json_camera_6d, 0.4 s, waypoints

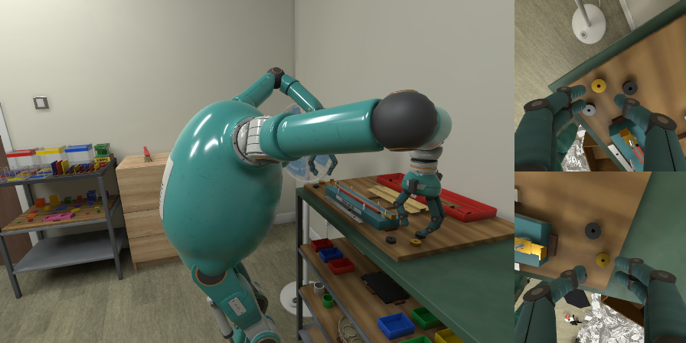R 416 140 758, 4 96 28, 56 21 -80, 39, tips 0 -29 146, 12 27 147, -12 28 146. L 284 1 1257, 4 96 27, 94 5 -33, 39, tips 0 29 146, 12 -28 146, -12 -28 147. Base. Camera 1280, -4 -96 -28
{"right": {"position": [0.416, 0.140, 0.758], "rotation": [0.830, -0.193, 0.523, 0.556, 0.212, -0.804], "gripper": 0.039, "thumb": [0.000, -0.029, 0.146], "index": [0.012, 0.027, 0.147], "middle": [-0.012, 0.028, 0.146]}, "left": {"position": [0.284, 0.001, 1.257], "rotation": [0.335, -0.270, 0.903, 0.941, 0.051, -0.334], "gripper": 0.039, "thumb": [0.000, 0.029, 0.146], "index": [0.012, -0.028, 0.146], "middle": [-0.012, -0.028, 0.147]}, "base": [0.000, 0.000, 0.000]}

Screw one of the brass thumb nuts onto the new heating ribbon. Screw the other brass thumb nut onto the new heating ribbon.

{"right": {"position": [0.418, 0.160, 0.760], "rotation": [0.764, -0.212, 0.609, 0.644, 0.192, -0.741], "gripper": 0.039, "thumb": [0.000, -0.029, 0.146], "index": [0.012, 0.028, 0.146], "middle": [-0.012, 0.028, 0.146]}, "left": {"position": [0.285, 0.019, 1.267], "rotation": [0.036, -0.281, 0.959, 0.998, -0.031, -0.047], "gripper": 0.039, "thumb": [0.000, 0.029, 0.146], "index": [0.012, -0.028, 0.147], "middle": [-0.012, -0.028, 0.147]}, "base": [0.000, 0.000, 0.000]}
